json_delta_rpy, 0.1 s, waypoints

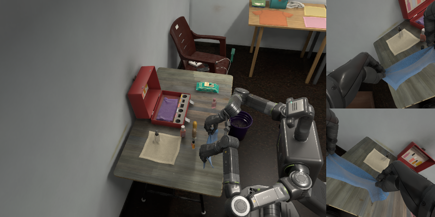R 486 -84 996, 0 8 -100, 100 -1 0, 1, tips 16 36 126, 22 52 126, 3 52 126, -12 47 122, -28 49 109. L 489 92 996, 0 -9 -100, -100 1 0, 0, tips 16 -38 125, 21 -50 126, 3 -50 126, -12 -47 122, -28 -49 109. Base. Camera 476 987 2257, 19 -68 -71, -97 -23 -4

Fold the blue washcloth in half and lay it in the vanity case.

{"right": {"position": {"x": 0.5, "y": -1.9, "z": 0.0}, "rotation": {"roll": 0.1, "pitch": 0.2, "yaw": -0.9}, "grip": 0.00, "thumb": {"thumb_x": 5.4, "thumb_y": 48.7, "thumb_z": -28.2}, "index": {"index_x": -4.5, "index_y": -27.9, "index_z": -14.0}, "middle": {"middle_x": 2.5, "middle_y": -14.5, "middle_z": -8.0}, "ring": {"ring_x": 0.0, "ring_y": -0.1, "ring_z": -0.1}, "little": {"little_x": 0.1, "little_y": 0.0, "little_z": 0.0}}, "left": {"position": {"x": 0.5, "y": -1.9, "z": 0.0}, "rotation": {"roll": 0.2, "pitch": 0.0, "yaw": -0.6}, "thumb": {"thumb_x": 5.7, "thumb_y": -44.6, "thumb_z": -27.1}, "index": {"index_x": -3.2, "index_y": 26.7, "index_z": -13.9}, "middle": {"middle_x": 2.5, "middle_y": 12.7, "middle_z": -7.2}, "ring": {"ring_x": 0.0, "ring_y": 0.1, "ring_z": 0.0}, "little": {"little_x": 0.1, "little_y": 0.0, "little_z": 0.0}}, "base": {"forward": 14.5, "left": -26.8, "turn_left": 0.0}}
